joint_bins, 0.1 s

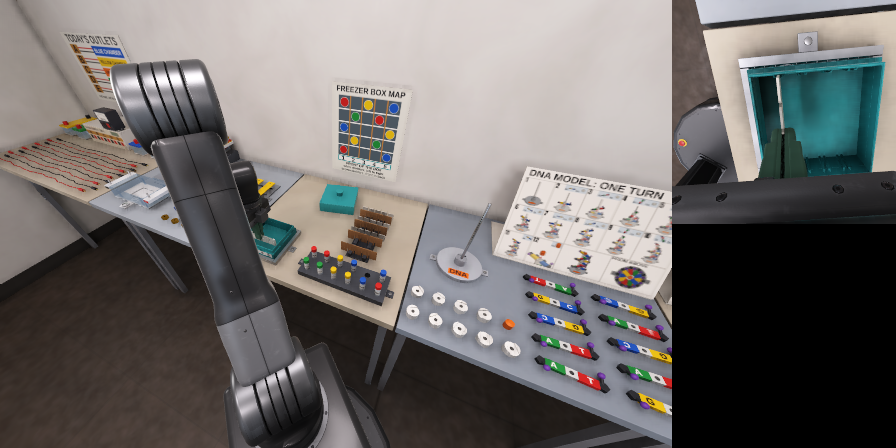R joints -1 38 88 0 54 -39, 547 -56 869, 0 0 -100, 65 -76 0, 1. Torso joints 395. Base. Camera -93 -36 1443, 67 -32 -67, -43 -90 0

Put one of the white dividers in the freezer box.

128 129 129 128 127 128 0 128 128 128 128
